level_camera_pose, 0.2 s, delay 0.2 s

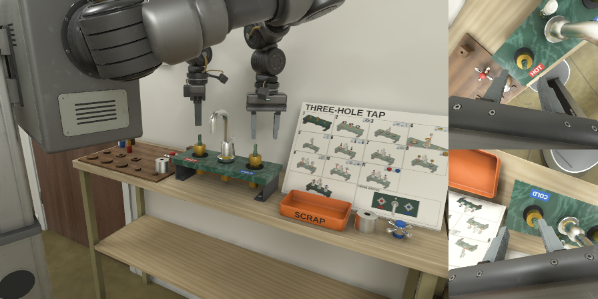R 122 253 909, 1 100 0, -100 1 0, 51. L -82 240 1030, 0 100 0, 7 0 -100, 51. Base. Camera 434, 0 31 95, 100 -1 0
R530563477501600500400501500051 L479560508500600500507500400051 B500500500

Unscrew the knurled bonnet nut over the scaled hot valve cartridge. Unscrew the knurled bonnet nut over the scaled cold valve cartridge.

R525575482500600500400500510051 L481576507500600500501500400051
